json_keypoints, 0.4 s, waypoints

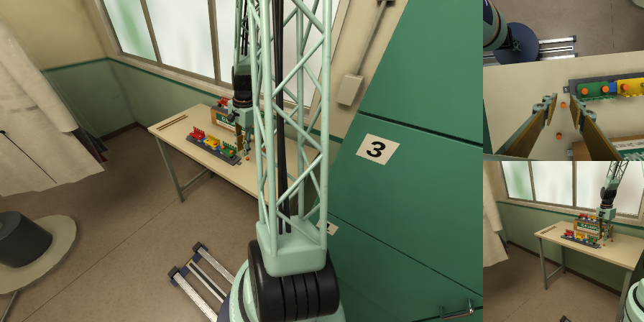R 459 -415 97, 1 0 -100, 97 -24 1, 36. Base. Camera 31 145 665, 45 -58 -68, -79 -61 0
{"arm": {"points": [457.0, -414.7, 216.6, 431.4, -407.9, 96.3, 485.7, -421.5, 97.0]}, "base": [0.0, 0.0, 0.000]}

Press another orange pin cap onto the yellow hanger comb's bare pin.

{"arm": {"points": [456.9, -452.1, 183.1, 430.2, -442.5, 63.2, 482.8, -461.7, 63.1]}, "base": [0.0, 0.1, 0.000]}
